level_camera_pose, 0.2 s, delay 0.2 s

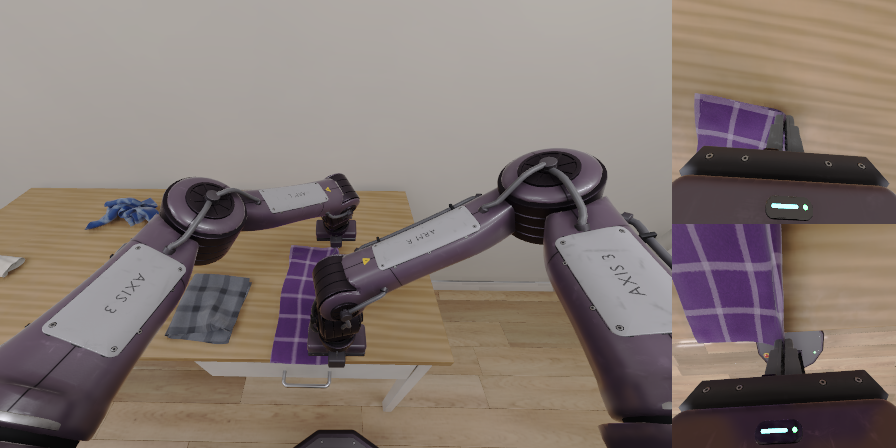R -1 611 187, -2 100 0, 100 2 0, 3. L 1 611 515, 0 96 29, 100 0 0, 3. Base. Head 0 45. Camera 1477, 0 71 70, 100 0 0
R500653297498600500600502500003 L500653379500596529600500500003 B500500500 E500500

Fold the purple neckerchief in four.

R507659297499600500600501499004 L507658379500596529600500500004
